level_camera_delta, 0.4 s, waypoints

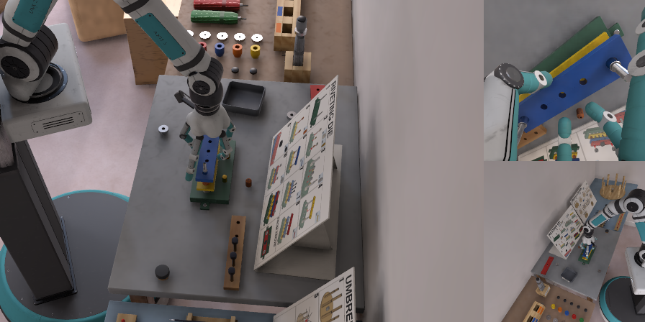R -86 1241 1021, 0 100 0, 99 0 -12, 57, tips 0 -37 146, 109 -35 133, 21 29 147, -21 29 146, -106 -35 135. Base. Camera 1346, 0 79 62, 100 0 0

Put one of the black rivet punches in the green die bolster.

R503433488500500500501t500500500i503498497m500500500r500500500l494499495 B500500500
